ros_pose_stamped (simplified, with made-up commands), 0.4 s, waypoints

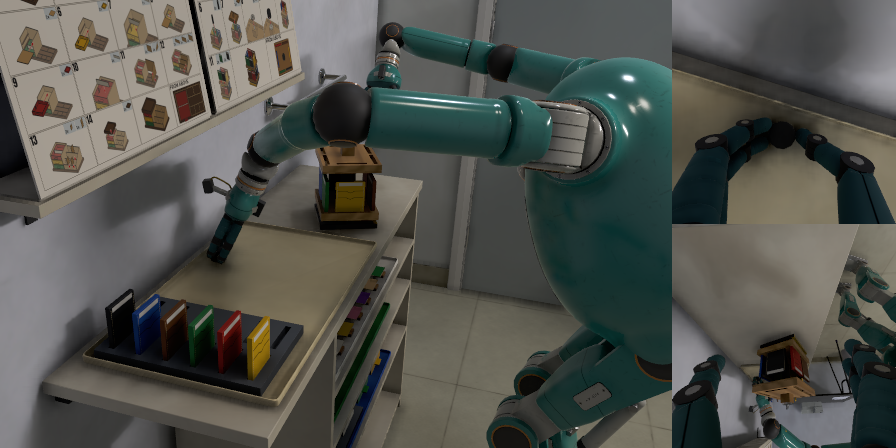R 618 -221 173, -14 55 -82, -97 -23 1, 126, tips 0 -75 146, 12 74 147, -12 74 147. L 661 350 25, 37 20 -91, 47 -88 0, 27, tips 0 21 146, 12 -21 147, -12 -25 146. Base. Camera -140 1273 611, 46 -79 -40, -86 -51 3
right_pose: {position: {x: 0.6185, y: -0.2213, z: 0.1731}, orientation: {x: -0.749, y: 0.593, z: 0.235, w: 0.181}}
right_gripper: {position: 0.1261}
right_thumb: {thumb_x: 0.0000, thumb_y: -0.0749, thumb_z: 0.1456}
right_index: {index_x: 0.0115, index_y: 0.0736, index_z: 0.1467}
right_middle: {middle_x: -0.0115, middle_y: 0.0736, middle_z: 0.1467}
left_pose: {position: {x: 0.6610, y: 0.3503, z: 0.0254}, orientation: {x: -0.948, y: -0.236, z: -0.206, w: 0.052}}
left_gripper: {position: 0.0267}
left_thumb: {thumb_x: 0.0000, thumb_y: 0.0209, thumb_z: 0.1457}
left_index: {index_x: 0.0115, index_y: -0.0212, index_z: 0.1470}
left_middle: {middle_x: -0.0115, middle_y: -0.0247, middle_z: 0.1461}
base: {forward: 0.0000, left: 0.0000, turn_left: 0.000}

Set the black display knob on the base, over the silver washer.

right_pose: {position: {x: 0.6202, y: -0.2217, z: 0.1729}, orientation: {x: -0.749, y: 0.593, z: 0.234, w: 0.181}}
left_pose: {position: {x: 0.6618, y: 0.3391, z: 0.0454}, orientation: {x: -0.948, y: -0.236, z: -0.206, w: 0.047}}
left_gripper: {position: 0.0056}
left_thumb: {thumb_x: 0.0000, thumb_y: 0.0043, thumb_z: 0.1396}
left_index: {index_x: 0.0115, index_y: -0.0062, index_z: 0.1425}
left_middle: {middle_x: -0.0115, middle_y: -0.0136, middle_z: 0.1433}
base: {forward: -0.0001, left: 0.0001, turn_left: 0.000}
